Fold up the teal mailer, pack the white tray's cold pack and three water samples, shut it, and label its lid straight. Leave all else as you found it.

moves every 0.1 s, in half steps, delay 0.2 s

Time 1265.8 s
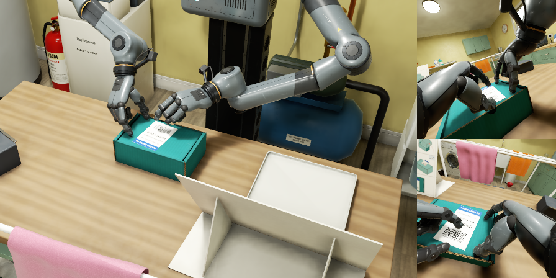C540 R455728541539589479449502414048t517502624i527589624m506544575r487540567e398674646 L475724541434573482547559565021t518481624i526431625m506456575r487460567e603681561

Rt498503500i500500501 Lt495504500
Lt495503500
Rt498503500 L498512488t495502500
Lt495501500
Rt498504500 Lt495501500
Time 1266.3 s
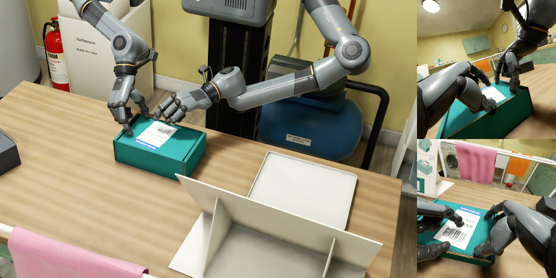C540 R455728541539589478449501414047t517503623i527589625m506544575r487540567e398675647 L474724541434573482547559566021t518481624i526431625m506456575r487460567e603681561

Lt495501500
L498510488t496501501
R496528497t498504501 L496510485
hold
Rt497504501 L496510485t496500500
hold
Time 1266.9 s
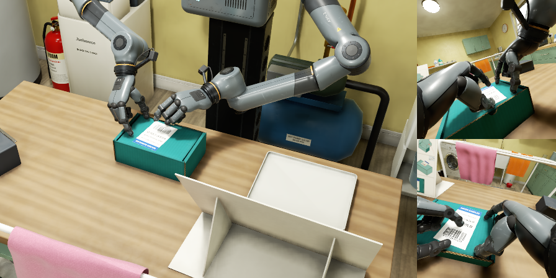C540 R455728541539589478448501414047t517503623i527589625m506544575r487540567e398675647 L474724540434573482547559565019t516478624i526431625m506456575r487460567e603681561

Ri500499500 L498510486t497499499
hold
Lt497499499
Lt497498499
L496508485
Rt497504499
Lt497497499
Lt497496499
L498506486
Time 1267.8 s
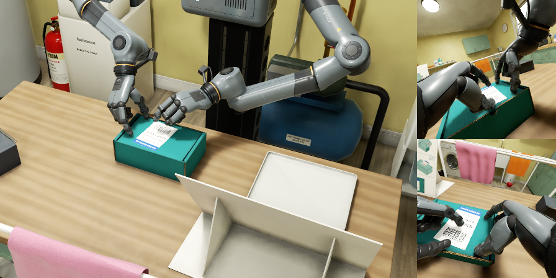C540 R455728541539589478449501414047t517503624i527589625m506544575r487540567e398675647 L474724540434573482548559566019t517479624i526431625m506456575r487460567e603681561

L498504486t497495500
L498502486
L496500485t497494499
L496498485
Rt497505500 Lt497492499
L498496488
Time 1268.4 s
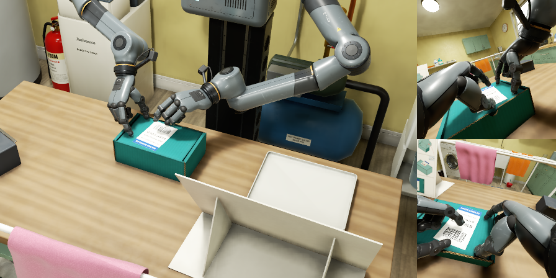C540 R455728541539589478448501414047t517503623i527589625m506544575r487540567e398675647 L474724540434573482548558566020t516480624i526431625m506456575r487460567e603681560

Ri500498500 L498496488t499491499
Rt497505500 L498494488
Rt497506501 L498494488t500490498
L496494487t500489498
L496494487t500488497
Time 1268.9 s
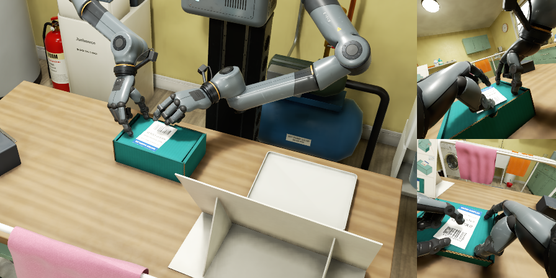C540 R455728541539589478448501414047t517504623i527590625m506544575r487540567e398675647 L474723539434573482548559566020t515480624i526431625m506456575r487460567e603681560

Ri500497501 L496494487t501487497
L496494487
Rt496505500 Lt502497499
Rt496505500 L499500496t501506501
L499500496t501508502
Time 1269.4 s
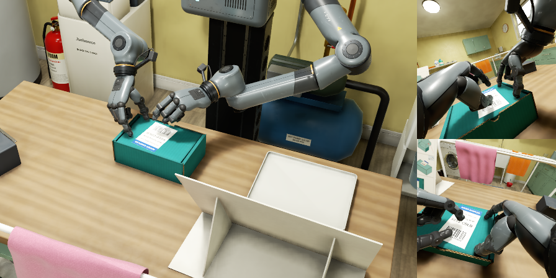C540 R455728541539589478448502414046t518505624i527590625m506544575r487540567e398674647 L474721538434573481547559565009t516468622i526431625m506456575r487460567e603680560

Rt496504499
Ri500496500
Rt495504499
R498518502506502499500 L499504494507498497500t500499500i500501500
R498498502506506499500 L500504488520492491500t500499500
R505486495504510499500i499495501 L503504484526488488500
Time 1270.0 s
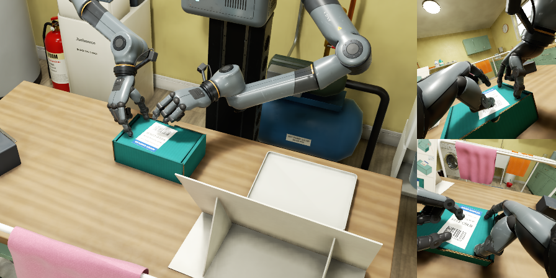C540 R455728541539589478448501414046t517504623i527590625m506544575r487540567e398675647 L474721538434573481547559565016t517476623i526431625m506456575r487460567e603680560

R519482483502512498500t500501501 L504506485529488486500
R528490476500510498500t503497501i500501500 L506506487529488486500
R528506476500508500500t503496501i500503500 L506504487529488486500e484456475
R521512483500506500500t503496500 L506506485529488484500
R509508491500504500500 L504506485529488484500
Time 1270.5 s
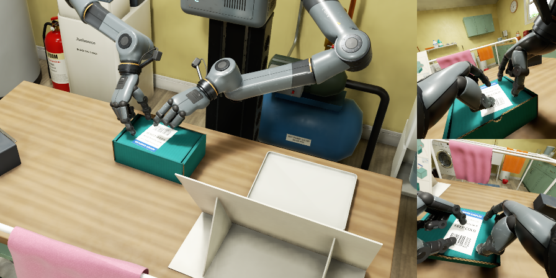C540 R458726538539589477441504419041t514507624i527586626m506544575r487540567e400677642 L475722535443582494545538581015t517475624i525432625m506456575r487460567e601673556

L504506486529488484500
L506504487527488484500
L506508489527490486500
L506520489524490488500
R500508500 L504526490515494492500
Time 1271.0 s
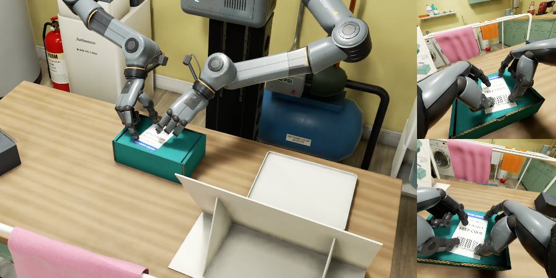C540 R461727535538589475439504421046t517503624i527589625m506544575r487540567e402680639 L477724532455589511539508592015t517475624i525432625m506456575r487460567e596662550

R498520500 L501528496507496497500e488502496
R500524502 L502524500e492506499
Ri500501499 Le496512501
R496512497 L500514498503500496500
R495492493t500504500i500495500r500500499 L499496494t499501500
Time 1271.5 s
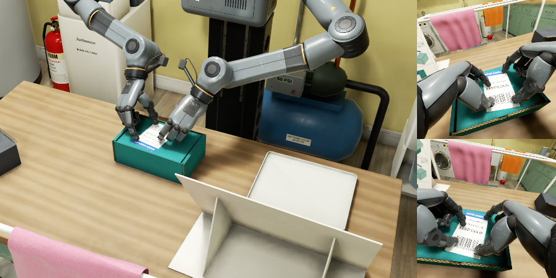C540 R461728535537589474439502421047t517503624i527590625m506544575r487540567e402681639 L477728530458589520535495594015t517475623i525432625m506456575r487460567e593660548

R489482482t500511500i499489500m500500497r500500497 L492486485
R483482469t500499500i500500501m500499500r500499500e495482483 L482486471
R479496466t500496500m500500501r500500501e499488480 L479494466
R479508466e505498483 L481508469
R486518475e506504489 L485518477
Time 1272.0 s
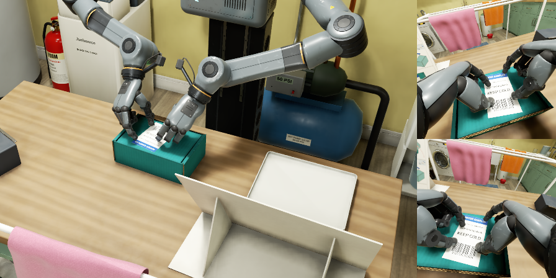C540 R459726532538589475439504421037t517510624i527583625m506544573r487540565e402679637 L476726527460589521535494594015t516475623i525432625m506456575r487460567e591658547

R494522489 L494526489
R498518500 L500526500
L502528502t500499500i500496501
R500516498
Rt498499500 Lt500500501
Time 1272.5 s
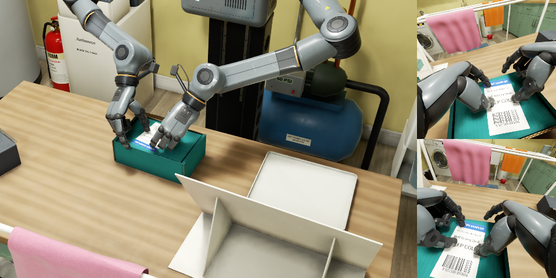C540 R455728527538589475439504421046t518504624i527588626m506544575r487540567e403679634 L472727522459589521535495594014t517476623i525434624m506456575r487460567e587659546

Li500496501
Rt497500500
Li501495501
R494496501t497496500i500503500
R479462507
R462432510t499494500i501505500 L496516501
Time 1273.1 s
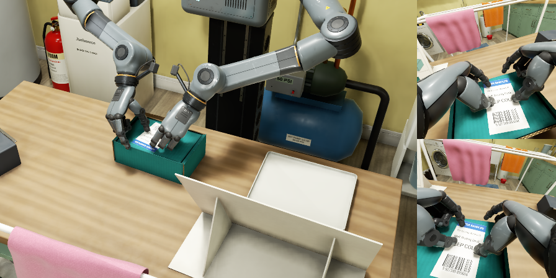C540 R456728527538589475439504421046t518504624i527588626m506544575r487540567e402679634 L473727522459589521535494593014t517475623i525433624m506456575r487460567e587659547

R449426518t501497500e470440536 L491496505t499501501i500494502e492494497
R438436522t501499500e470434546 L480492511e485494494
R431442527e473434552 L467500519i500497501e472510496
R430448531e479436557 L471514518t500500499i500503499e474520498
R426454533 L486524510e484518499
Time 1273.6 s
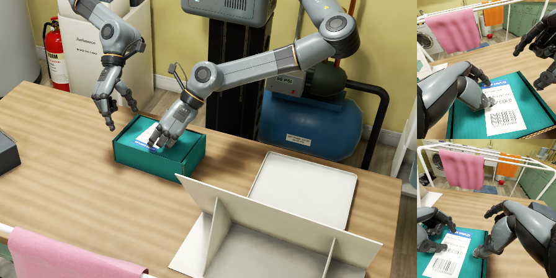C540 R445713531538589475439504421054t516498624i528594626m506544575r487540567e396667642 L470726523460589521535493593018t517476624i526428626m506456575r487460567e586658546

R424458530 L499530506i500503499
R422460530 Lt500499500
R438472521 L503518505t500499500
R468488507 L503500507t500493499i499508498m500500498r500500498
L508490515t501488497i499515496m500500497r500500497
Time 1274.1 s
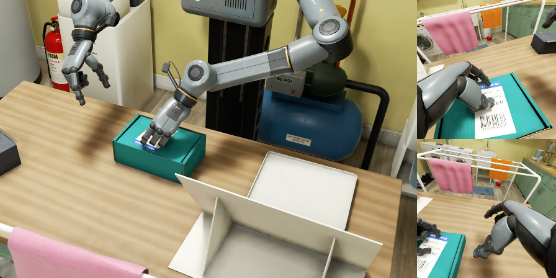C540 R425700540537589475439504421054t516499624i528594626m506544575r487540567e393650658 L466727525459589520535496594017t517476623i526430625m506456575r487460567e582661546

R500500498500500500500 L518488527t501485496i498516495r500500497
L525496534t500506501i501495502m500500501r500500501
L523508536
L512518524e510506504
L505528509
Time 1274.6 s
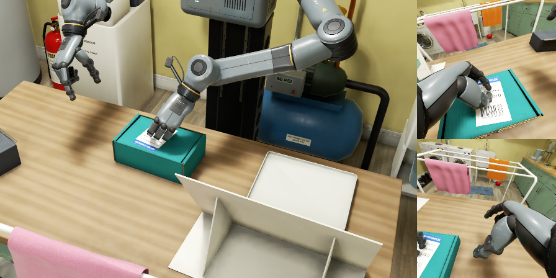C540 R421698541538589475439504421054t516499624i528594626m506544575r487540567e393647661 L470726530460589521534494594000t518464621i524443622m506456573r487460565e586660546

R500502498 L502524502i500498500
L504524503
Li500497501
L502524500t499501501
Li500497501
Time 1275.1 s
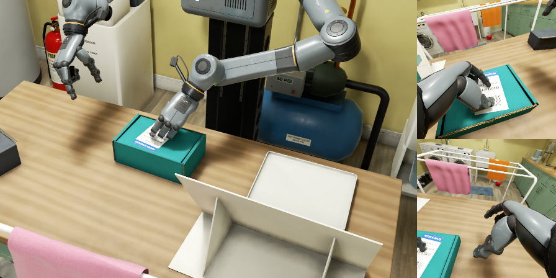C540 R421698542538589475439504421054t516499624i528594626m506544575r487540567e393647661 L471728534459589520535495594014t518475623i525433624m506456575r487460566e588662547

Lt499501501
hold
Li500496501
Lt498503500
R495504495
hold
R497504495 Lt498503501
hold
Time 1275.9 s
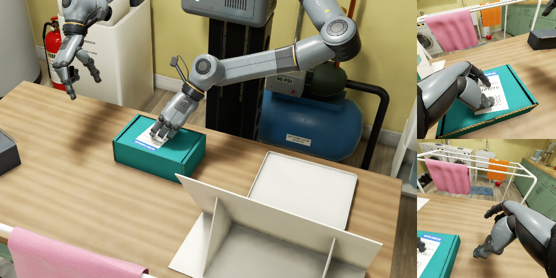C540 R421698542538589475439504421054t516499624i528594626m506544575r487540567e393647661 L471728534459589520535495594014t517475623i525433625m506456575r487460566e588661547

Lt498503501i501495501
L502522500t497505500i500493501
L509496497t497508500i501491501
L518464491t497507500i501492501
L535440481t500506500i501492500
R502498500 L556438477t502500500i500501500e554442515
L567444472t502503500i500499499e559442522
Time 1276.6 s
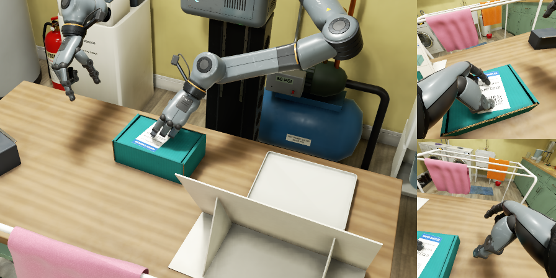C540 R420699541538589475439504421054t516499624i528594626m506544575r487540567e393647661 L473725533460589521535494594023t515480624i526426626m506456575r487460566e590659547

L569450471t501501500i500501500e562444528
L568456466t500505500i500496500e555452533
L569462462t500502500i500499500e557454537
L571464461t500506500i500495500e549456538
L571464459t500501500i500499500e544458539
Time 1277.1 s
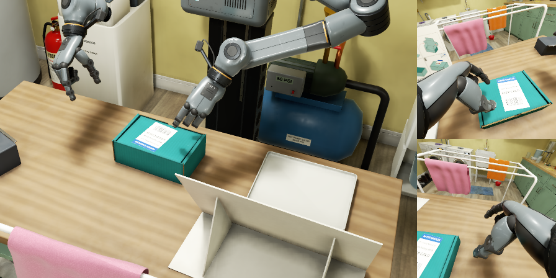C540 R421699541538589475439504421054t516499624i528594626m506544575r487540567e393647660 L491710525460589520535494594027t517483624i526423625m506456575r487460566e606644554

L572468457t500506500i500494500e536464538
L572470457t500501500i500499500e536468540
L570468456500500500500t500506500i500494500
L569470458t500505500i500495500
L547478471
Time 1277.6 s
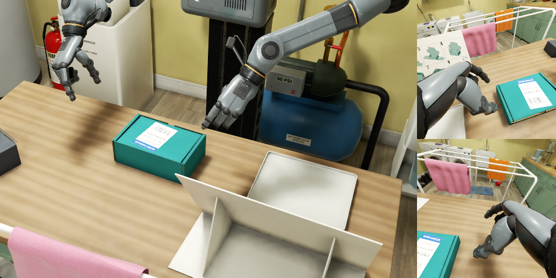C540 R421699541538589475439504421054t516499624i528594626m506544575r487540567e393647660 L510701514460589521535494594036t516489624i527418625m506456575r487460566e618634565

L518492489
hold
hold
hold
hold
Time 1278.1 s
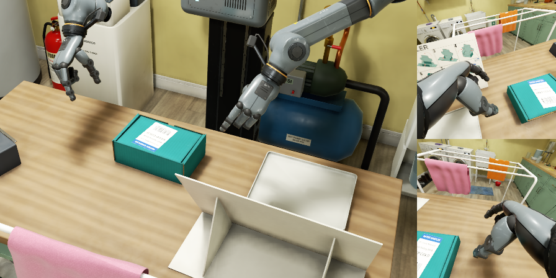C540 R421699541538589475439504421054t516499624i528594626m506544575r487540567e393647660 L520696508460589521535494594043t516494624i527413625m506456575r487460566e621630570

hold
hold
hold
hold
hold
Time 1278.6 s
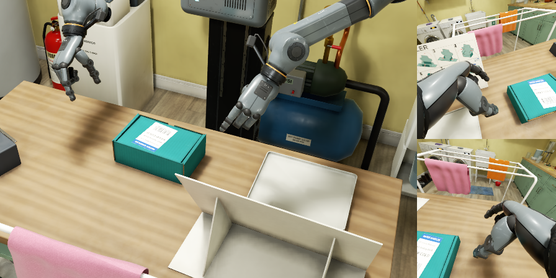C540 R421699541538589475439504421054t516499624i528594626m506544575r487540567e393647660 L520696508460589521535494594043t516494624i527413625m506456575r487460566e621630569

hold
hold
hold
hold
hold
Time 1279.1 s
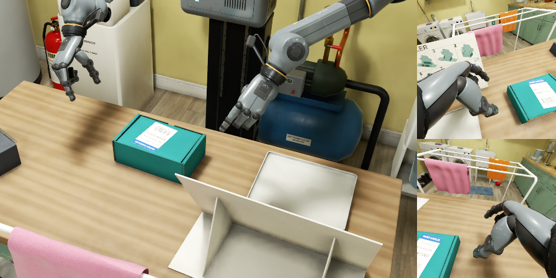C540 R421699541538589475439504421054t516499624i528594626m506544575r487540567e393647660 L520696508460589521535494594043t516494624i527413625m506456575r487460566e621630569

done
